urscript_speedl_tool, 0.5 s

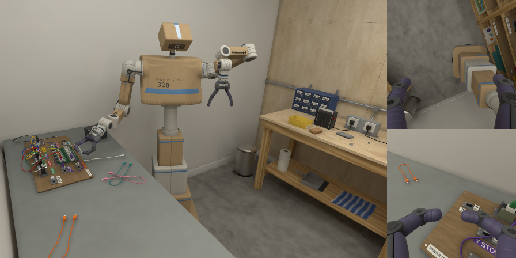R -575 672 1196, -35 40 -85, -93 -2 37, 26, tips 0 -22 130, 0 21 130. L 192 435 1481, 0 100 0, -98 0 -21, 126, tips 0 75 146, 0 -74 147. Base. Camera 814, 2 38 92, 100 -6 0

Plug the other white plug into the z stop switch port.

speedl(in_tool([0.000, 0.000, 0.001, 0.00, 0.00, 0.00]), a=5) # right
rq_move(203) # right
set_thumb([0.000, 0.000, 0.000]) # right
set_index([0.000, 0.000, 0.000]) # right
speedl(in_tool([0.000, 0.001, 0.000, 0.00, 0.00, 0.00]), a=5) # left
rq_move(0) # left
set_thumb([0.000, 0.000, 0.000]) # left
set_index([0.000, 0.000, 0.000]) # left
set_base([-0.097, -0.111, 0.544])
